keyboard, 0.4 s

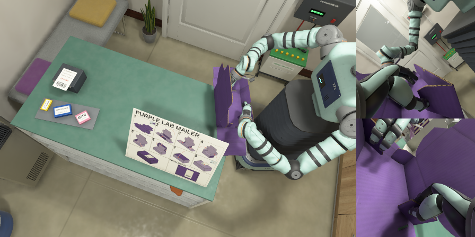R 333 1181 645, -18 98 0, -69 -12 -72, 0, tips 12 32 103, 18 41 105, 2 42 104. L 430 1156 520, 7 94 34, -18 35 -92, 49, tips 13 -9 104, 18 -71 105, 3 -70 105. Base. Camera 2101, 7 92 38, 100 -8 0

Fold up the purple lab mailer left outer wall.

L> a18 r9 s47 i5 q9 x1
